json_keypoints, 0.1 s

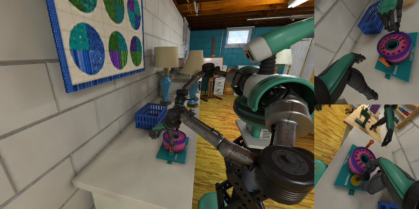R 421 -31 106, -1 -1 -100, 23 97 -1, 33, tips 15 23 124, 24 71 125, 6 71 125, -10 41 66, -21 40 59. L 448 215 134, 0 1 -100, -77 63 1, 96, tips 15 17 120, 21 -111 122, 4 -112 123, -12 -112 118, -28 -109 99. Base. Camera 303 800 548, 28 -90 -34, -96 -29 -1
{"right": {"points": [421.7, -30.0, 226.3, 414.7, -56.8, 106.5, 426.8, -5.0, 106.0], "thumb": [15.1, 22.6, 124.0], "index": [23.9, 70.9, 124.9], "middle": [6.1, 70.7, 124.8], "ring": [-10.1, 40.6, 66.1], "little": [-21.3, 39.5, 59.2]}, "left": {"points": [447.3, 214.1, 253.9, 402.8, 252.3, 134.2, 492.4, 178.6, 133.6], "thumb": [14.6, 17.1, 120.4], "index": [20.8, -110.9, 121.9], "middle": [3.6, -111.5, 123.0], "ring": [-12.5, -112.0, 118.5], "little": [-28.4, -109.0, 98.7]}, "base": [0.0, 0.0, 0.000]}

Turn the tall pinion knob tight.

{"right": {"points": [422.5, -30.9, 225.9, 425.8, -57.4, 106.0, 418.1, -4.8, 105.9], "thumb": [15.3, 23.0, 124.1], "index": [23.8, 71.3, 124.8], "middle": [6.1, 70.3, 124.7], "ring": [-10.3, 40.4, 65.5], "little": [-20.9, 39.6, 59.3]}, "left": {"points": [447.8, 214.7, 253.8, 403.2, 252.9, 134.2, 492.9, 179.2, 133.5], "thumb": [14.7, 17.4, 120.4], "middle": [4.1, -111.4, 122.8], "ring": [-12.5, -111.8, 118.5], "little": [-28.3, -108.9, 98.8]}, "base": [0.2, -0.1, 0.000]}
